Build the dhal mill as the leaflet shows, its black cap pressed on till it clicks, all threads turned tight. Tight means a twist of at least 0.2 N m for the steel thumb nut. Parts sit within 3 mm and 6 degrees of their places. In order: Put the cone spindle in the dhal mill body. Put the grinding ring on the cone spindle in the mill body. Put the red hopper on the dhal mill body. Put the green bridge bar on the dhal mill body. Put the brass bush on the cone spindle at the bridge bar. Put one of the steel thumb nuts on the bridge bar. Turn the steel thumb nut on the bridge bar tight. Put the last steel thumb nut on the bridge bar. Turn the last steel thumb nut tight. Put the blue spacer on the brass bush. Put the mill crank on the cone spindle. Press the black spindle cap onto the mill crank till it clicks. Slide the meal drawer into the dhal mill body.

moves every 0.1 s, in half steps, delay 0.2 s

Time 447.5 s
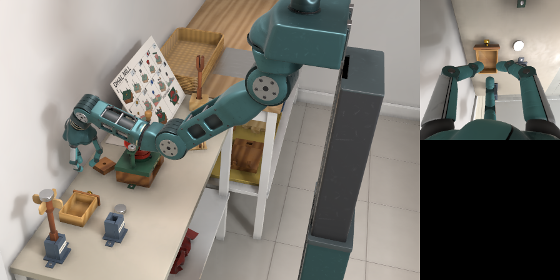C535 R416766585501600499568499426029t500477652i520511653m480511653e489713548

R499520501
hold
R499500499500500500500
hold
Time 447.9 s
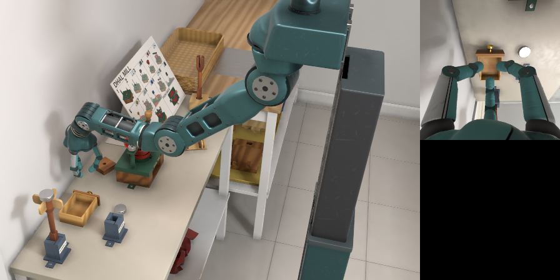C535 R415773587499600500568500427029t500477652i520511653m480511653e488712549

hold
R500500500
R500508500e500510500
R500524500e500524500
R500542500e500538500
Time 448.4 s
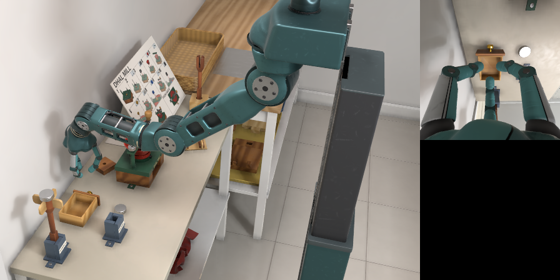C535 R415773587500600500568500427029t500477652i520511653m480511653e488712549

R500552500e500544500
R500552500e500544500
R500548500e500542500
R500542500e500540500
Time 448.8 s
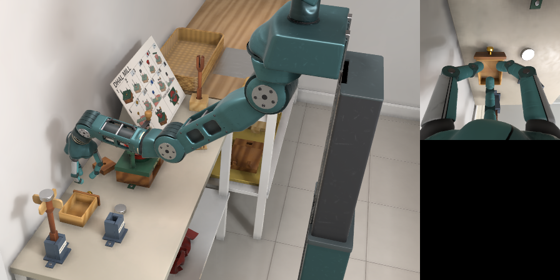C535 R415780587500600500568500427029t500477652i520511653m480511653e488718549

R500538500e500540500
R500532500e500542500
R500520500e500536500
hold
